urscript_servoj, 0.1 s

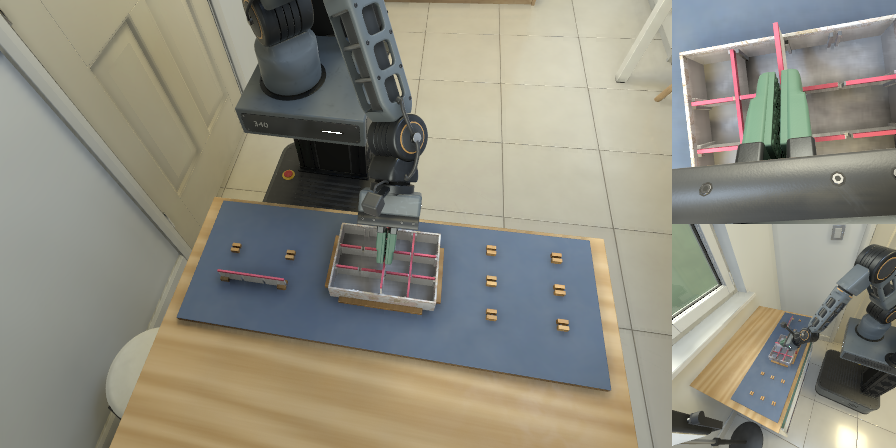R joints -44 32 114 -101 30 -47, 495 296 82, 74 4 -67, 5 -100 0, 2. Torso joints 419. Base. Camera 809 346 684, -50 -20 -84, -23 97 -9
servoj([-0.7734, 0.5620, 1.9931, -1.7573, 0.5206, -0.8209])
rq_move(249)
set_torso([0.419])
set_base([0.000, 0.000, 0.0000])

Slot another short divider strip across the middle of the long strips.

servoj([-0.7805, 0.5759, 2.0002, -1.8040, 0.5408, -0.7676])
rq_move(255)
set_base([0.000, 0.000, -0.0001])
